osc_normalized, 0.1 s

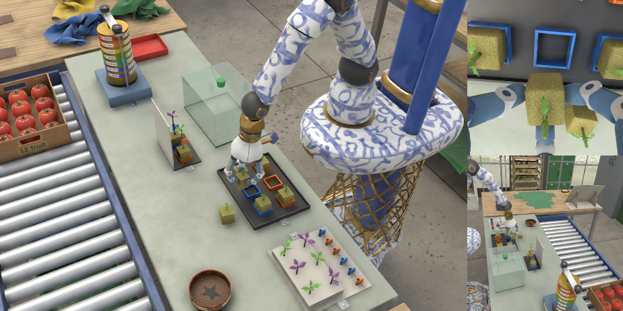R 465 59 84, 14 0 -99, 42 91 6, 32, tips 0 -26 146, 22 13 146, -18 10 146. Base. Camera 909 907 1105, -32 -64 -70, -90 44 0

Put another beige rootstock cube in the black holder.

[-0.071, 0.018, -0.031, 0.012, -0.027, -0.038, 0.76, 0.000, 0.000, 0.000, 0.006, 0.000, 0.000, -0.006, 0.006, 0.000, 0.000, 0.000, 0.000]
